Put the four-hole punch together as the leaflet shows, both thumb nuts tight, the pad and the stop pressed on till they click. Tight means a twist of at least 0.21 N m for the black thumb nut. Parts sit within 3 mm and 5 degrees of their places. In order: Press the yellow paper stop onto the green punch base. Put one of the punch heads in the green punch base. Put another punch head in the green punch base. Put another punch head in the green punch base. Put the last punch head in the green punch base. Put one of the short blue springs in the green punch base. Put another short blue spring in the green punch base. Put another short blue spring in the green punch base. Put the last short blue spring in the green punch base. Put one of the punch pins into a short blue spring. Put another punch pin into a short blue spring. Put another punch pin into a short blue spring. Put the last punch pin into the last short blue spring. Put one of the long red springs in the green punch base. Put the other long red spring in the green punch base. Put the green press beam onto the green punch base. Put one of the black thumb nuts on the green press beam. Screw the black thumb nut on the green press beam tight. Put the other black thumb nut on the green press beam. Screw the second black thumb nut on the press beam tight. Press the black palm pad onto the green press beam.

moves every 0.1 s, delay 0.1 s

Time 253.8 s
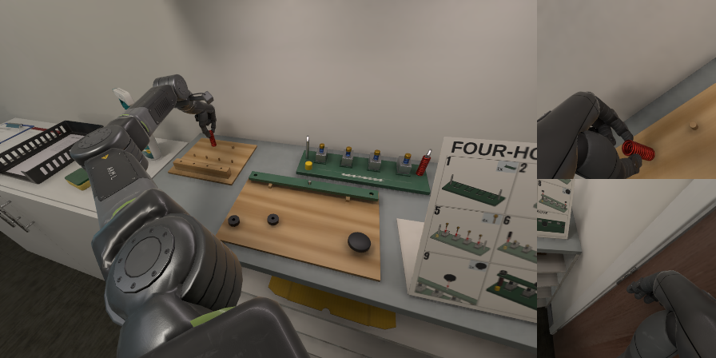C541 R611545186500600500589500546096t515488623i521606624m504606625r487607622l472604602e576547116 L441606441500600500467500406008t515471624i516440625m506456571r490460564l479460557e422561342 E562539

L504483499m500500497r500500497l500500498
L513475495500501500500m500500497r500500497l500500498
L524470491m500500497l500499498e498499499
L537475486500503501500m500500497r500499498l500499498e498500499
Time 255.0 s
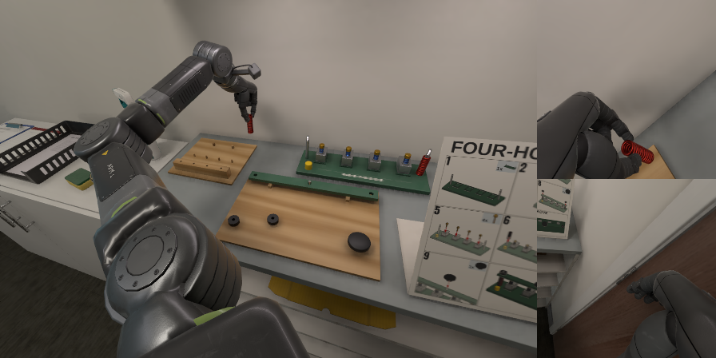C541 R611545186500600500589500546096t515488623i521606624m504606625r487607622l472604602e576547116 L485585424500600501453501412007t515470624i516441625m506455563r490458557l478459552e426558346 E562539

L552485481499505500500t501491498r500499499l500500499
L551485481500505500500
L549486481500505500500
L549487482500505499500
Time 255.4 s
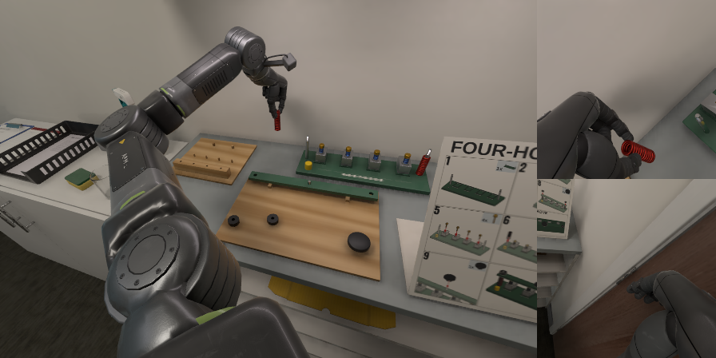C541 R611545186500600500589500546096t515488623i521606624m504606625r487607622l472604602e576547116 L507579416500600500447500415007t515470624i516441625m506455563r490457556l478459551e436555352 E562539

L545491484500504499500
L531501488
L516510493
L506509497
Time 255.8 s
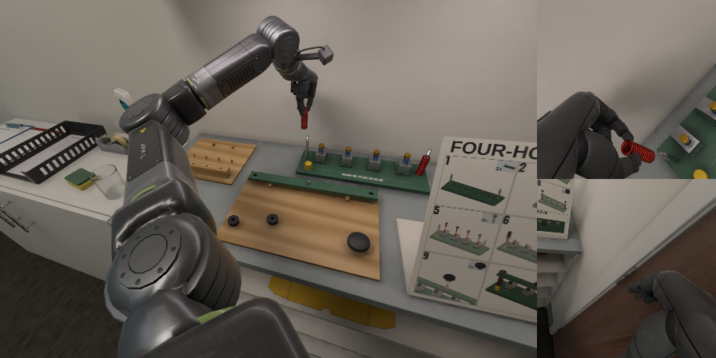C541 R611546186500600500589500546096t515488623i521606624m504606625r487607622l472604602e575547116 L522577410501600500443501418007t515470624i516441625m506455563r490457556l478459551e442553355 E562539

hold
hold
hold
hold
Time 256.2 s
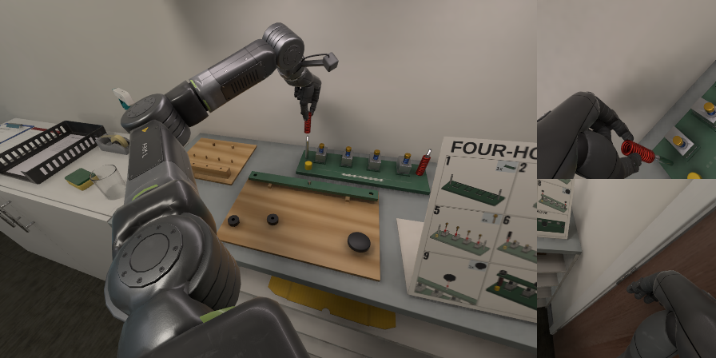C541 R611545186500600500589500546096t515488623i521606624m504606625r487607622l472604602e576547116 L524580410501600500443501418007t515470624i516441625m506455563r490457556l478459551e443553355 E562539

hold
hold
L500499500t502492498
hold
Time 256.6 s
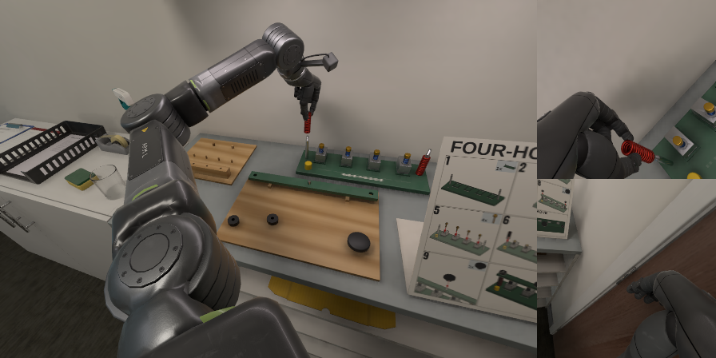C541 R611545186500600500589500546096t515488623i521606624m504606625r487607622l472604602e576547116 L524580410501600500443501418007t515470624i516441625m506455563r490457556l478459551e442553355 E562539

hold
L501503498502500500500
L501506497504500499500
L501506498
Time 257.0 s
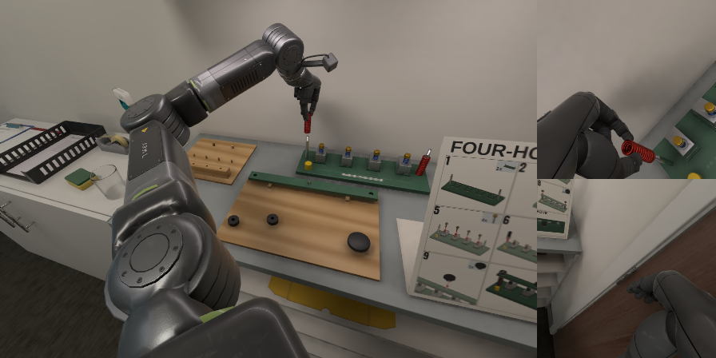C541 R611545186500600500589500546096t515488623i521606624m504606625r487607622l472604602e575547116 L524580410501600501443502418007t516470624i516441625m506455563r490457556l478459551e442554355 E562539

L500505499
L501505500
L501506500
L501508499
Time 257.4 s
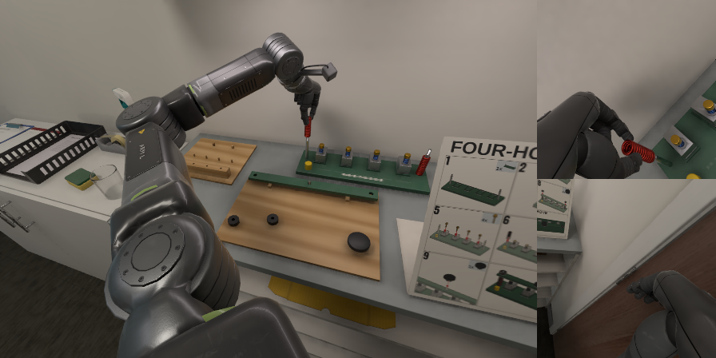C541 R611545186500600500589500546096t515488623i521606624m504606625r487607622l472604602e576547116 L524584409502600504443504418007t516470624i516441625m506455563r490457556l478459551e440554354 E562539

L500510499
L500513500
L500515500
L500518499
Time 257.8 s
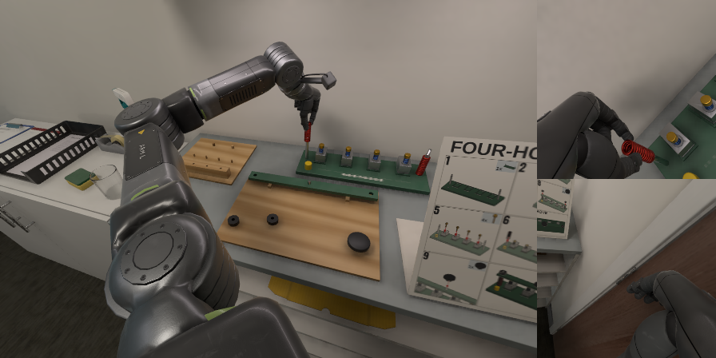C541 R611545186500600500589500546096t515488623i521606624m504606625r487607622l472604602e576547116 L524589409502600504443504418007t516470624i516441625m506455563r490457556l478459551e439555353 E562539

L500520499
L501522500
L501521500
L501518499
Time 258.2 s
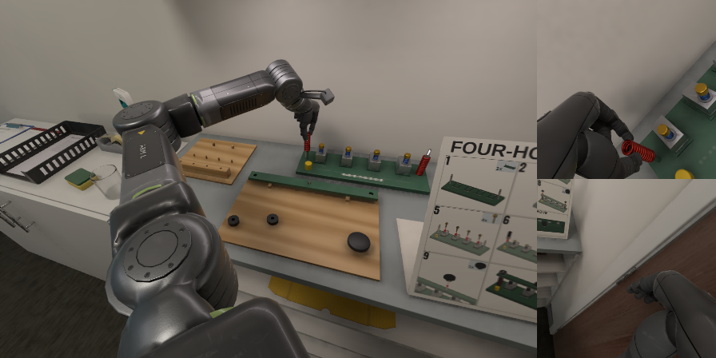C541 R611545186500600500589500546096t515488623i521606624m504606625r487607622l472604602e576547116 L524598409502600504443504418007t516470624i516441625m506455563r490457556l478459551e438555353 E562539

L500514499t500493498i501506498
L500509499t500496499i501504499m500500501r500500501l501500501
L501505500i501503499m500501503r500501502l501501502
L501502500r500501503l501501503
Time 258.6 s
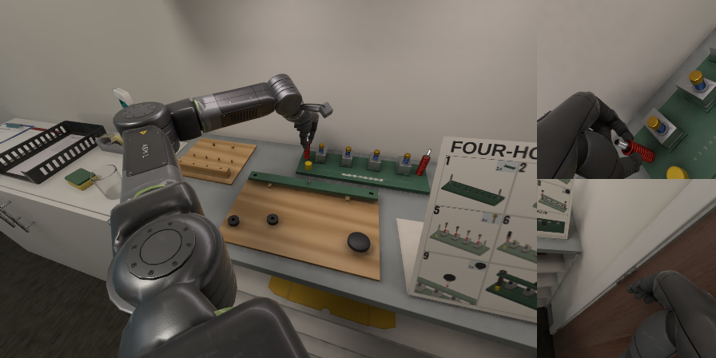C541 R611545186500600500589500546096t515488623i521606624m504606625r487607622l472604602e576547116 L524604409502600504443504418007t516470624i516440625m506455563r490457556l478459551e438555353 E562539

Lt500495499i500505499m500500503
Lt500494499i500506498m500500501
Li500507498r500500499l500500499
Lt500495499i501506499m500500499
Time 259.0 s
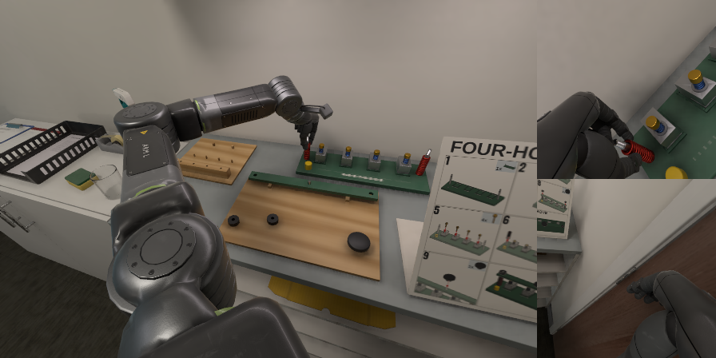C541 R611545186500600500589500546096t515488623i521606624m504606625r487607622l472604602e576547116 L524604409502600504443504418007t515470624i516440626m506456566r490458559l479460554e438555353 E562539

Lt500498500i500501500r500500499l500499500
L500499500t500501500i500499500m500500501r500500501l500500501
Li500498500m500500501
Lt500502500i500498500
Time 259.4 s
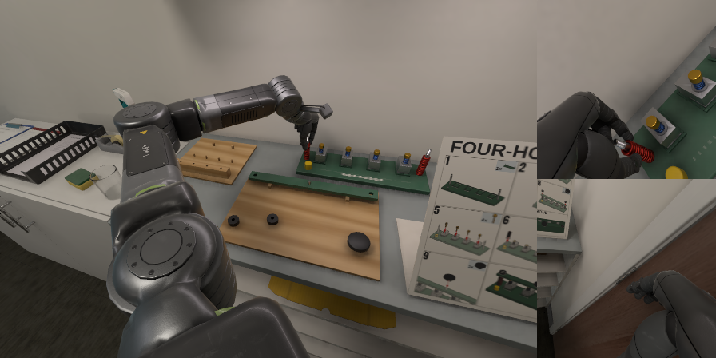C541 R611545186500600500589500546096t515488623i521606624m504606625r487607622l472604602e576547116 L524604409502600504443504418009t515471624i516439626m507456566r490458559l478459553e438555353 E562539

Lt500502500i500497500
L501498500t500506500i499493500m500500501r500500501l501500501
L501492499t500505500i499493500m500501503r500501503l500500502
L501484498t500501500i500497500m500502504r500502503l500500503
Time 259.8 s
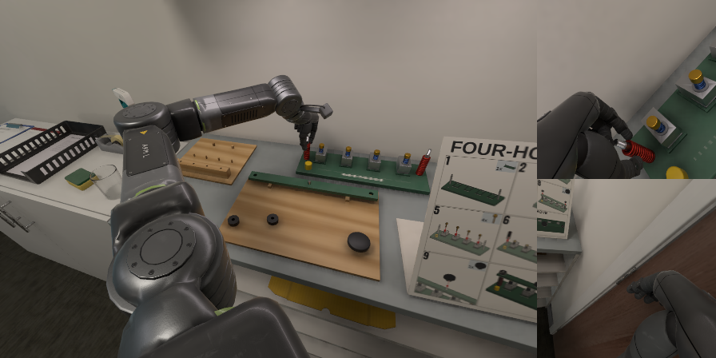C541 R611545186500600500589500546096t515488623i521606624m504606625r487607622l472604602e576547116 L524603409502600504443504418017t515476624i515433626m507456568r490459560l478460555e438555353 E562539

L500474491500499500500t500504500i500495500m500501504r500502503
L499468482500497500500t500508500i500491500r500501503
L497476467499493501500t500507500m500500502r500499503l500500502
L496487453498489501500m500499503r500500502
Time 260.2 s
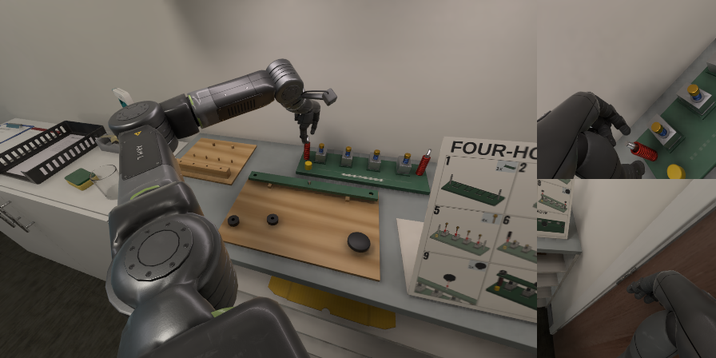C541 R611545186500600500589500546096t515488623i521606624m504606625r487607622l472604602e576547116 L524593404502600504446504416024t515481624i515426626m507457572r490461564l478460557e437555352 E562539

L496499447498487501500r500500502
Re500500499 L496509449498487501500r500500501l501501501e496504498
L498523458497489501500l501501501
L499533471498492500500
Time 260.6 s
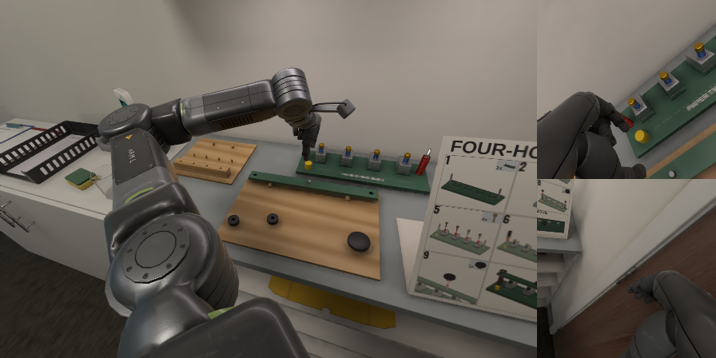C541 R611545185500600500589500546096t515488623i521606624m504606625r487607622l472604602e575547116 L521595380501600501464501407029t515484624i515423626m507456574r490460566l478460559e433555351 E562539

L499534483498495501500
L500525494
L501513499
L501504500
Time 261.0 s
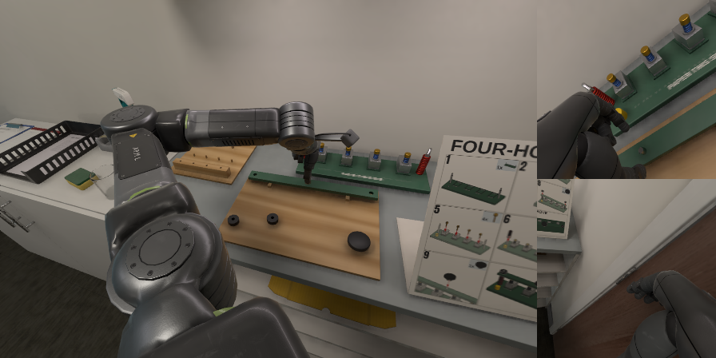C541 R611545185500600500589500546096t515488623i521606624m504606625r487607622l472604602e575547116 L521607375500600500468500405029t515484624i515423626m507456574r490460566l479461559e433555351 E562539

hold
hold
L501508500
L501516500
L501519500501500499500
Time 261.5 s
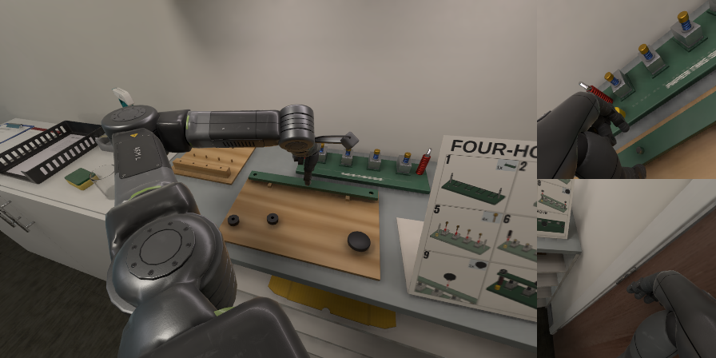C541 R611545186500600500589500546096t515488623i521606624m504606625r487607622l472604602e575547116 L521608376500600500468500405029t515484624i515423626m507456574r490460566l479461559e434555351 E562539

L501516501t500497500i500504500
L500511500500500500500t500491500i500510500
L500505500t500488500i500513500
Lt500489500i500507500
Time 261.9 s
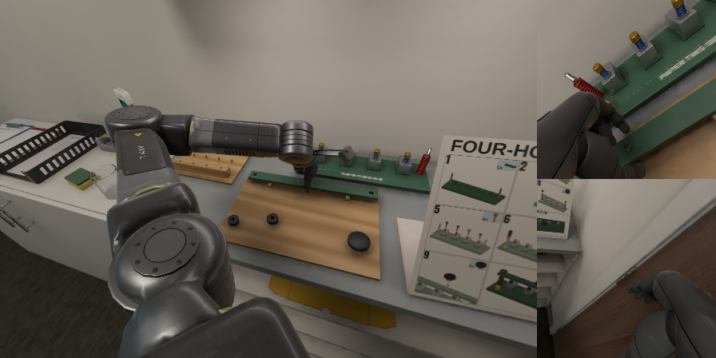C541 R611545185500600500589500546096t515488623i521606624m504606625r487607622l472604602e575547116 L521615376500600500468500405021t515478624i515429626m507456574r490460566l479461559e434556351 E562539

Lt500501500i500503499
Lt500494498i501510497m500500499r500500499l500500499
Lt501486496i502518495m500500497r500500497l500500497
Lt502478494i504522493l501500497
Lm500500497r500500497
